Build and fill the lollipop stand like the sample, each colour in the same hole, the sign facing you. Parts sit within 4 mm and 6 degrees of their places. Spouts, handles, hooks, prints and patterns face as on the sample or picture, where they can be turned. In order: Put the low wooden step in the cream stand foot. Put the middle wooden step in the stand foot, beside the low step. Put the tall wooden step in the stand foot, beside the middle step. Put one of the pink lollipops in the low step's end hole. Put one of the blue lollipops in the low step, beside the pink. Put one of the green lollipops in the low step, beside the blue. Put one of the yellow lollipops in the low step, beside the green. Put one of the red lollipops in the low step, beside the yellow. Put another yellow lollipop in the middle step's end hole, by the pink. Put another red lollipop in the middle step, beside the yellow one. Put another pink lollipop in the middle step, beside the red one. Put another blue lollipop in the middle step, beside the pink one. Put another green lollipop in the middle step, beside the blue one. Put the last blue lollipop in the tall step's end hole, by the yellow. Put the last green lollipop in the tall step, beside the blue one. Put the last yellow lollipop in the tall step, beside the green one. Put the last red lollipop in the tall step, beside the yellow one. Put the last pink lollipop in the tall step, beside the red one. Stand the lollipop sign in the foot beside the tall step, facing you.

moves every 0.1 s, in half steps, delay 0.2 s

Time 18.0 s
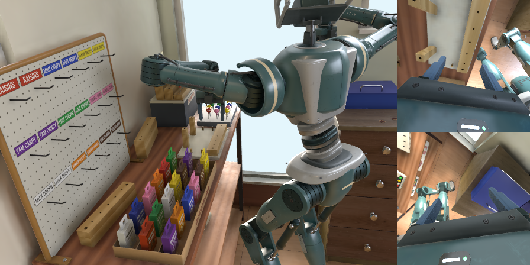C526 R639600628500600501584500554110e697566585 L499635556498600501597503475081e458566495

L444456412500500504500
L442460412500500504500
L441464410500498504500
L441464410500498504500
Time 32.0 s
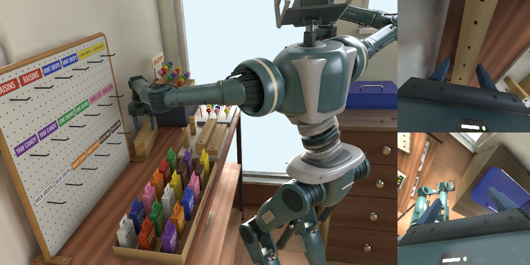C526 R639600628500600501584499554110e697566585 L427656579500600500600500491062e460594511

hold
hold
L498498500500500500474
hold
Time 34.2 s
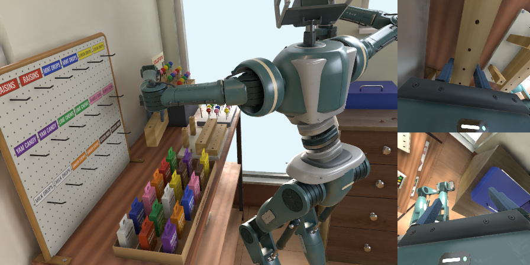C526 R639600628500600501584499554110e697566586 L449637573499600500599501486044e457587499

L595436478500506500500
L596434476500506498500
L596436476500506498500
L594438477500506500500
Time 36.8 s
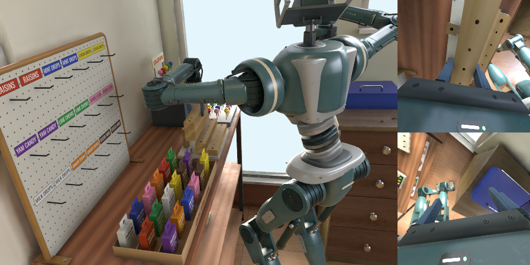C526 R639600628500600501584499554110e697566585 L486638572500600500597501476044e457587503

L494506501
L492506501
L494506501
L498508500
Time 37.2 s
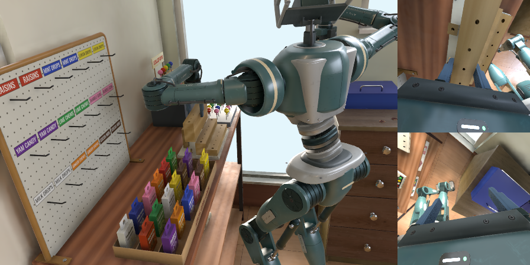C526 R639600628500600501584499554110e697566585 L484639572500600500597501476044e457588503

L500510500
L500508500
L500508500
L500508500
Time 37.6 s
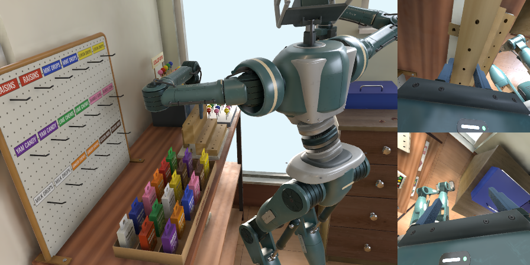C526 R639600628500600501584499554110e697566585 L484641573500600500597501476044e457589502

L502510500
L502508500
L500508500
L500508500
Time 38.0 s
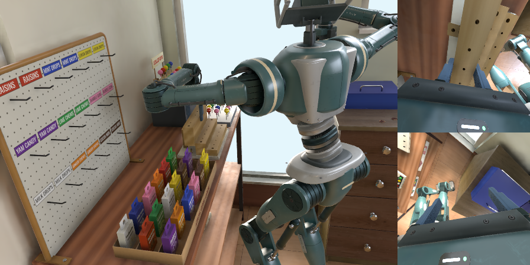C526 R639600628500600501584499554110e697566585 L484644573500600500597501476044e457590502

L500510500
L500508500
L500508498
L500508498
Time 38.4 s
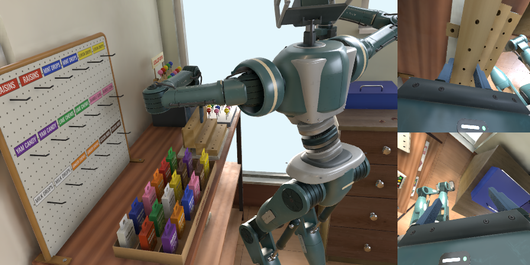C526 R639600628500600501584499554110e697566585 L484646573500600500597501476044e457591502

L500508500
L500508500
L502510500
L502510500
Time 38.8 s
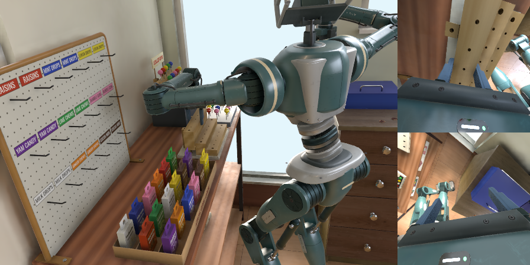C526 R639600628500600501584499554110e697566585 L484649572500600500597501476044e457592502

L500508500
L500508500
L500508500
L500508500
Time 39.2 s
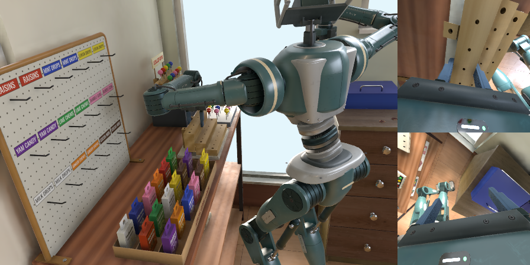C526 R639600628500600501584499554110e697566585 L484651573500600500597501476044e457593502

L500508500
L500510500
L500506500
hold
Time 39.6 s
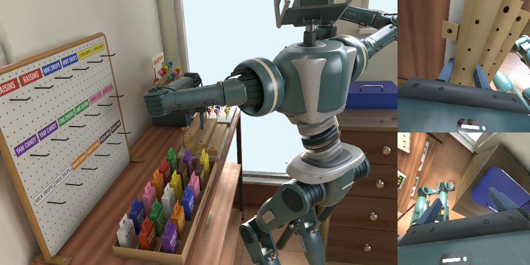C526 R639600628500600501584499554110e697566585 L484654573500600500597501476044e458594502

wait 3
L500500500
hold
hold
L500502500500500500510
L500502500500500500509
hold
hold
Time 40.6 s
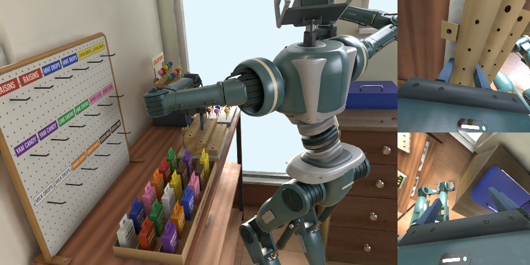C526 R639600628500600501584499554110e697566585 L484654573499600501597501476053e458594502

L500492500
L500476500
L500452500
L500430500
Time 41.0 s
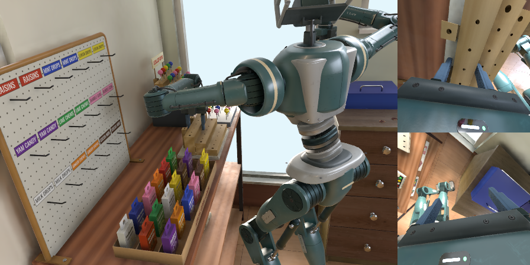C526 R639600628500600501584499554110e697566585 L484653573499600500597501476053e457593502

L500416498
L500414500
L500426500
L500444500
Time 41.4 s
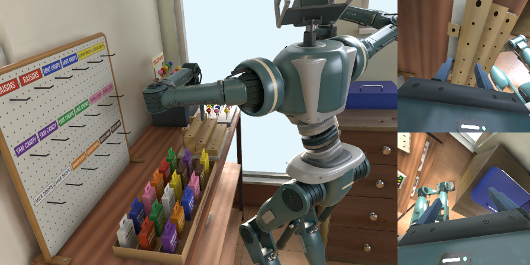C526 R639600628500600501584499554110e697566585 L484636572499600501597501476053e457588502

L500468500
L500486500498500500500
hold
hold
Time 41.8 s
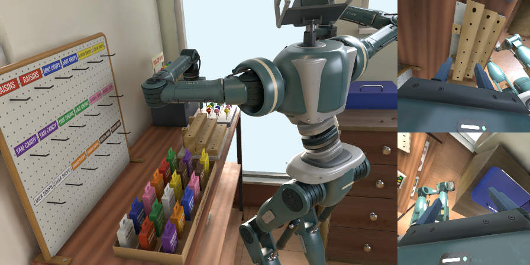C526 R639600628500600501584499554110e697566585 L484628572500600500597501476053e457585503

hold
B500500502
B499500507
B498501514
B496501523
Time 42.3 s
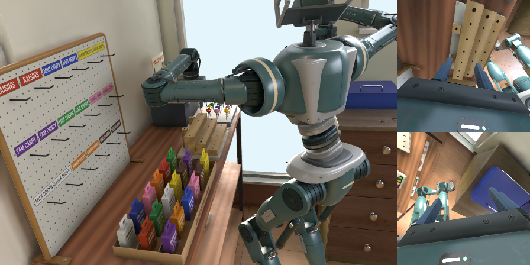C526 R638600629500600501584500554110e697566586 L484628572500600500597500477053e457585502

B495501531
B494501538
B494501545
B492502552
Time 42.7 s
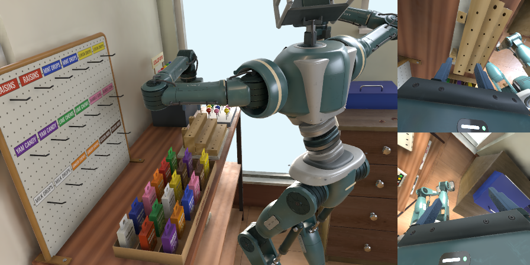C526 R631600630500600501580499560110e690566593 L480628563500600500599500483053e459585490

B491502559
B490502564
B490502570
B489502574
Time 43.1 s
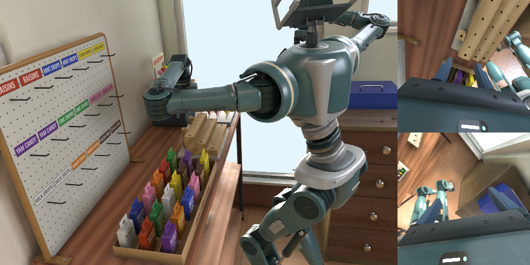C526 R610600632500600501568499573110e676566606 L474628538500600500600500501053e465585465

B488502577
B488502581
B487502583
B487502586
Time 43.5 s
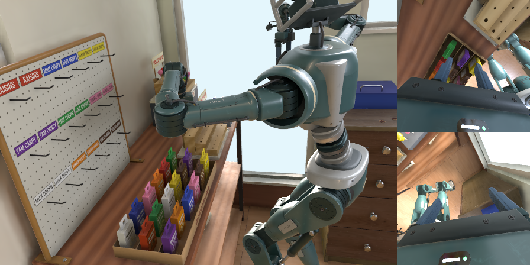C526 R584600629500600501550499587110e655566618 L472628508500600500597500524053e480585434

B487502587
B487502586
B487502586
B487502585
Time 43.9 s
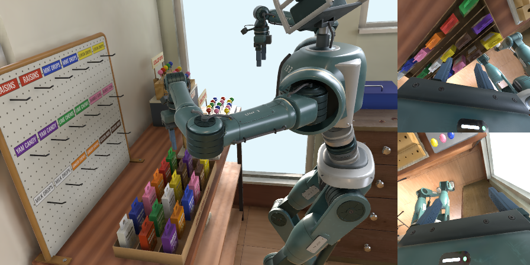C526 R559600621500600501530499596110e628566626 L477628478500600500590500544053e505585404

B488502583
B488502581
B488502578
B489502573
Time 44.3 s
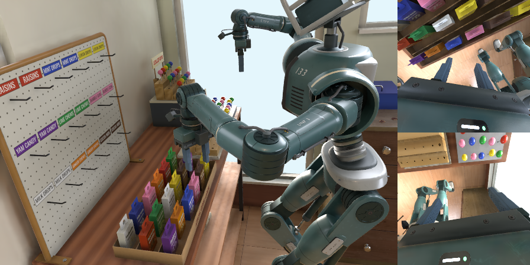C526 R533600603500600501502499600110e600566628 L493628443500600500574500567053e535585382

B490502568
B491502564
B491502558
B492502551
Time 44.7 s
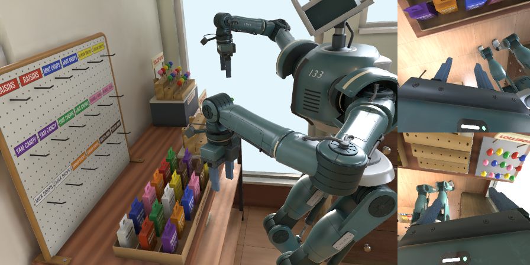C526 R516600586500600501482499598110e578566623 L510628421500600500559500581053e564585370

B493501544
B495501537
B496501530
B497501522
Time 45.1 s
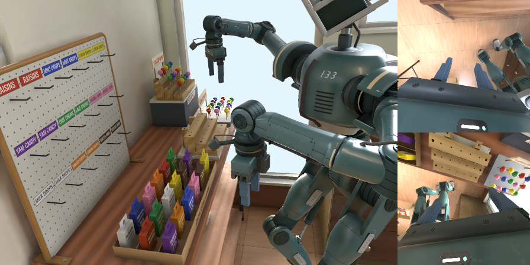C526 R508600573500600500469499595110e564566618 L524628409500600500547500588053e584585365

B498500514
hold
hold
hold
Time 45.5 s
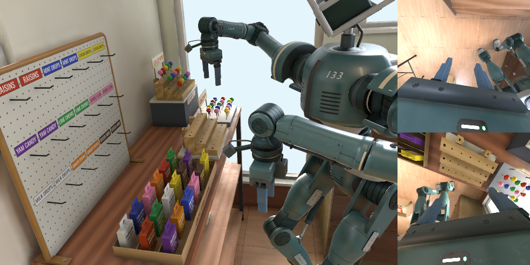C526 R505600568499600500465499594110e559566616 L529628405500600500543500590053e591585364

hold
hold
R500508500e500508500 L500508500e500508500
R500524500e500524500 L500524500e500524500
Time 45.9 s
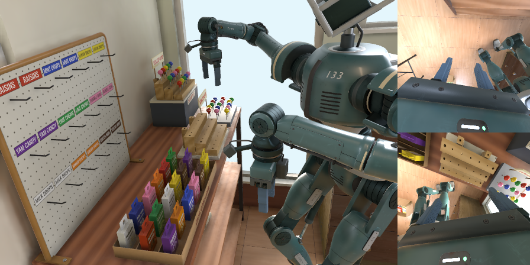C526 R505600568499600500465499594110e559566616 L529628405500600500543500590053e591585364

R500542500e500538500 L500542500e500540500
R500552500e502544500 L500552500e500546500
R500552500e502546500 L500550500e500546500
R500548500e500546500 L500548500e500548500
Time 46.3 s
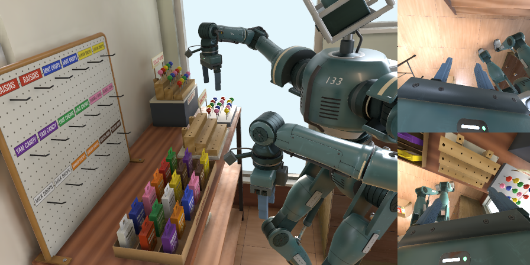C526 R505609568500600500465499594110e559573616 L529637405500600500543500590053e591592364

R500538500e500544500 L500540500e500542500
R500524500e498536500 L500526500e500532500
hold
hold
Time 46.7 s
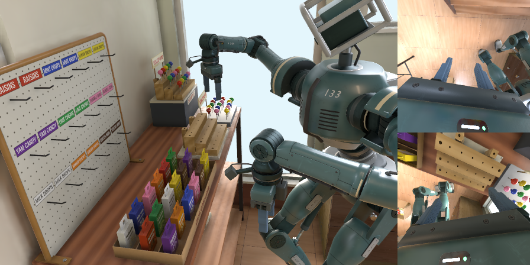C526 R505616568499600500465499594110e559582616 L529644405500600500543500590053e591600364

hold
hold
R500502500
R500504502500502500460
R501506508500510500460
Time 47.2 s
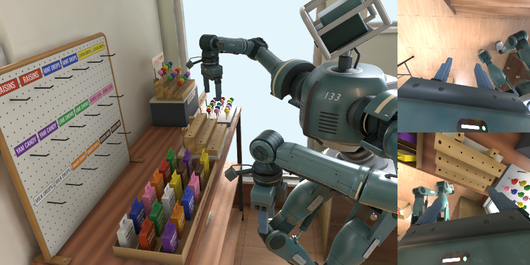C526 R505616568499600500465500594110e559582616 L529644405500600500543500590053e591601364

R502510516500518500460
R501514522500528500460
R501516526500534500460
R502518531500536500460
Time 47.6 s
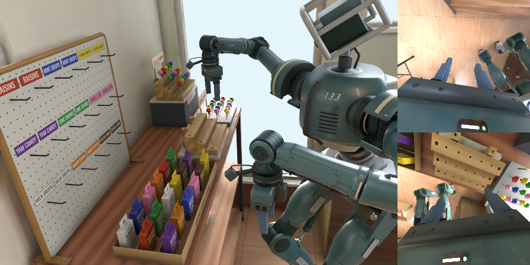C526 R506617570499600500473500596084e563580617 L529644405500600500543500590053e591601364

R502520531500538500462
R502520531500538500500
R502520532502538500500
R502520532502538500500
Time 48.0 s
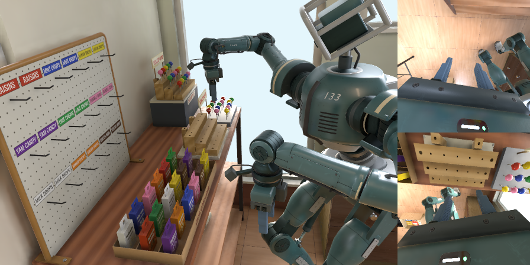C526 R506622577500600500503500600043e569576617 L529644405500600500543500590053e591601364

R502520531500538500500
R502520531500538500500
R502520531500538500500
R502520531500538500500
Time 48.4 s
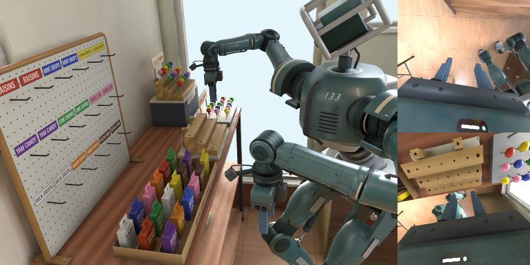C526 R506626584500600500531500595032e574573616 L529644405500600500543500590053e591601364

R502520531500538500500
R502520531500538500500
R502518531502538500500
R500518530502538500500
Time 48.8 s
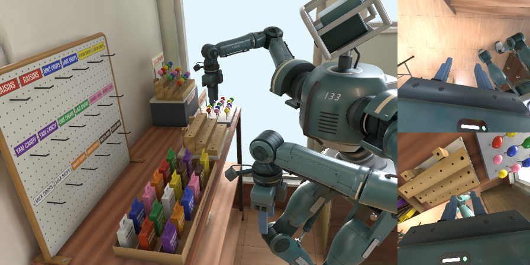C526 R507630590500600500556500583032e577571615 L529644405500600500543500590053e591601364

R502518531500538500500
R502520532500538500500
R502518531500538500500
R502518531500538500500
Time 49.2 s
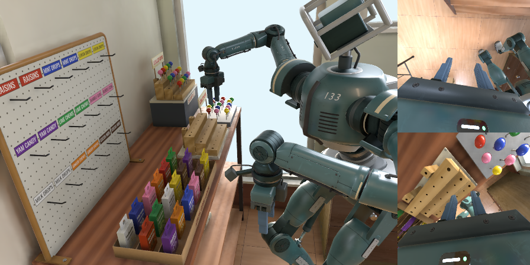C526 R507634597500600500577500564032e579569615 L529644405500600500543500590053e591601364

R502518531500538500500
R502518531500536500500
R502518531500538500500
R502518531500538500500
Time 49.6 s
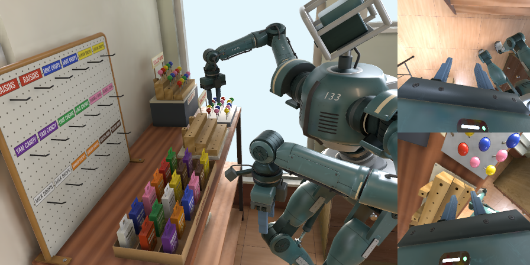C526 R507637602500600500590500544032e580568614 L529644405500600500543500590053e591601364

R502518532502538500500
R502518531502538500500
R502518531500538500500
R502518531500538500500
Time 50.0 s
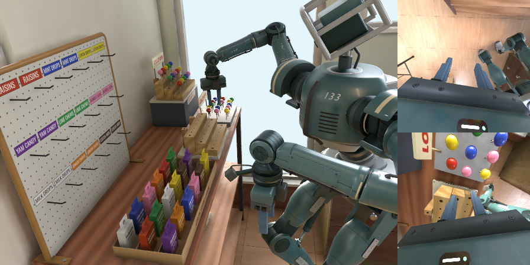C526 R508642610500600500599500514032e580567614 L529644405500600500543500590053e591601364

R502520531500536500500
R501520528500534500500
R501520524500530500500
R502520518500522500500
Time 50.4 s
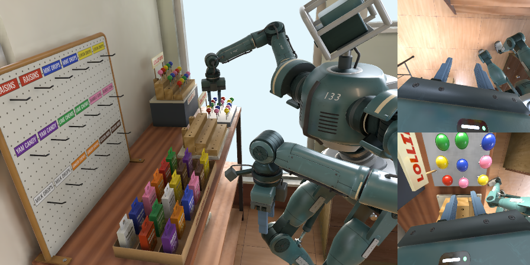C526 R508645615500600500599500490032e579567614 L529644405500600500543500590053e591601364

R501516510500514500500
hold
R500502502
hold
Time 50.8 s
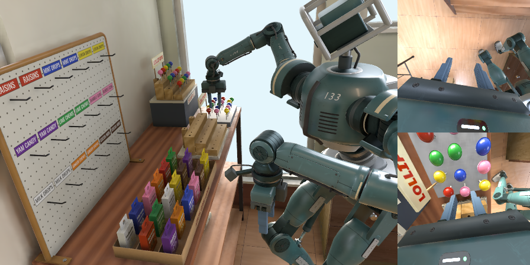C526 R508649619500600500597500475032e578567614 L529644405500600500543500590053e591601364

R500500500
R504506500
R510520503
R511530505
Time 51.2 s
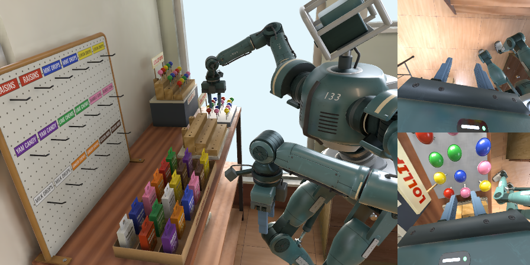C526 R508649619500600500597500476032e578567614 L529644405500600500543500590053e591601364

R506536503
R502530500
hold
R500504500502500500500
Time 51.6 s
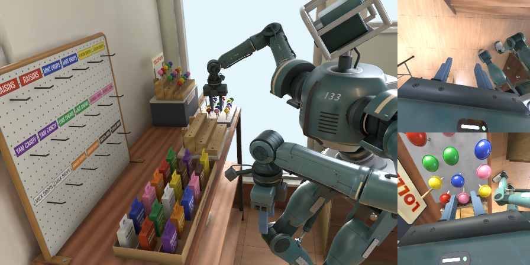C526 R510655620500600500597500476032e577569614 L529644405500600500543500590053e591601364

R500500500502500500489
hold
hold
hold
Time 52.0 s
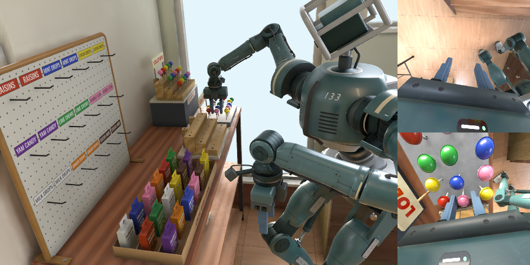C526 R510656620500600500597500476025e577569614 L529644405500600500543500590053e591601364

hold
R500500500500500500497
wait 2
R500478498
R498458498
R501450494
R502452486
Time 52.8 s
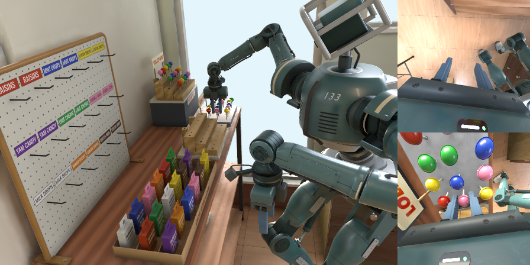C526 R510652619500600501597500476024e578567614 L529644405500600500543500590053e591601364

R504450466
R505448442e517484490
R508452416
R508464400
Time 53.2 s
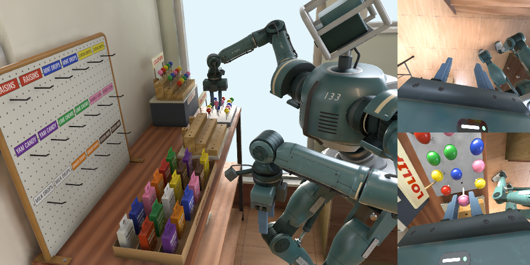C526 R511642612500600501597500476024e582563612 L529644405500600500543500590053e591601364

R505494398
R502524405498500498500
R501540430
R501536456
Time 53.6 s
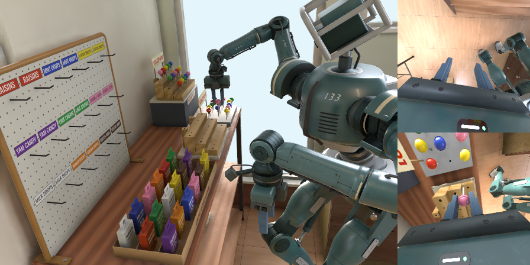C526 R512640592501600501597500476024e580561610 L529644405500600500543500590053e591601364

R500520480
hold
hold
R500500500
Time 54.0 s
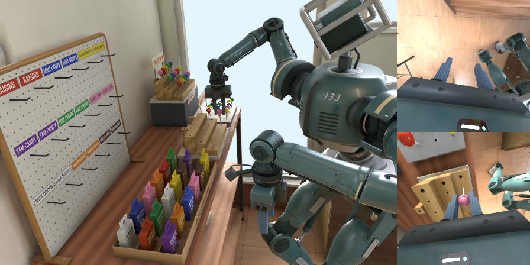C526 R512644586501600500597499476024e577562611 L529644405500600500543500590053e591601364

R500502500
R498506500
R498510502
R498512502
R500512500
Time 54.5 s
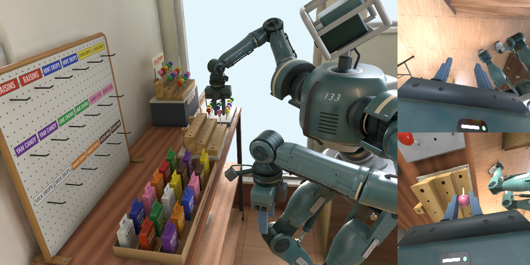C526 R512646586501600500597499476024e576563611 L529644405500600500543500590053e591601364

R500512498
R500512500
R500512500
R500510500
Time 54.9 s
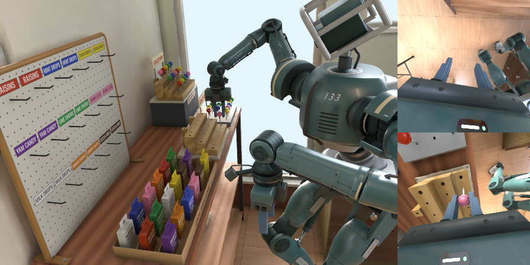C526 R512648586501600500597499476024e575563611 L529644405500600500543500590053e591601364

R500510500
R500510500
R500510500
R500510500
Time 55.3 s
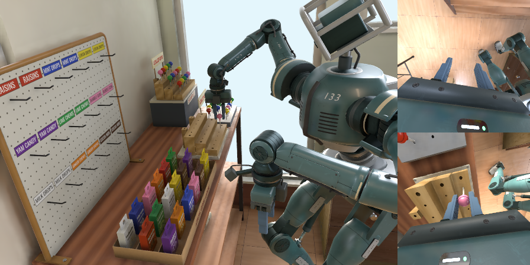C526 R512650586501600500597499476024e574564612 L529644405500600500543500590053e591601364

R500512500
R500512500
R500510500
R500510500
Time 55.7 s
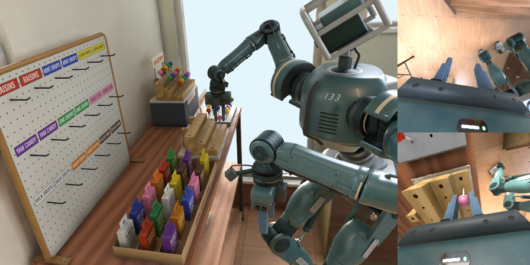C526 R512653586501600500597499476024e573565612 L529644405500600500543500590053e591601364

R500508500
hold
hold
R500500500500500500509
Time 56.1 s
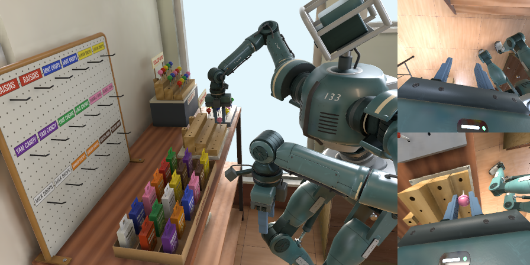C526 R512654586501600500597499476024e572565612 L529644405500600500543500590053e591601364

hold
hold
hold
hold
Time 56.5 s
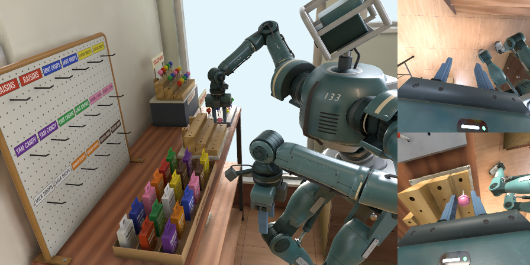C526 R512654586501600500597499476033e572565612 L529644405500600500543500590053e591601364

hold
R500482500
R500464502
R501450508
R500448520
R500452546
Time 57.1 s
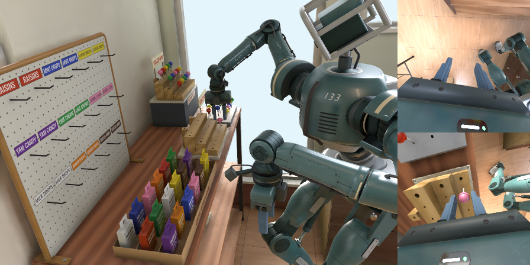C526 R512646587501600500597499476033e575563611 L529644405500600500543500590053e591601364

R501460575
R501472593
R500484601
R499500603
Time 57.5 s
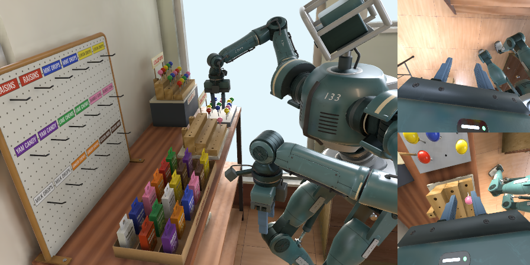C526 R512639601501600500597499476033e582562611 L529644405500600500543500590053e591601364

R501512603
R500528595
R500536581502500502500
R501538557
